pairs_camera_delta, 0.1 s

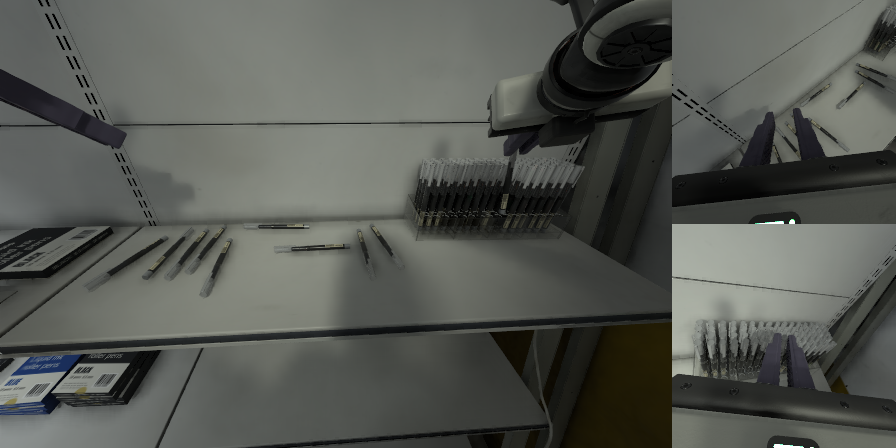R 298 -128 368, 39 4 92, 92 -1 -39, 9. L -318 -123 309, 39 25 89, 86 26 -45, 30. Base. Head 13 31. Camera 1367, 0 -86 -51

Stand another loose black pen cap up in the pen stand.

R: position x=+18 y=-3 z=+5 rotation rx=-2.5 ry=-4.1 rz=+6.9 grip=-9 | L: position x=+0 y=+0 z=+0 | base forward=+0 left=+0 turn_left=+0.0
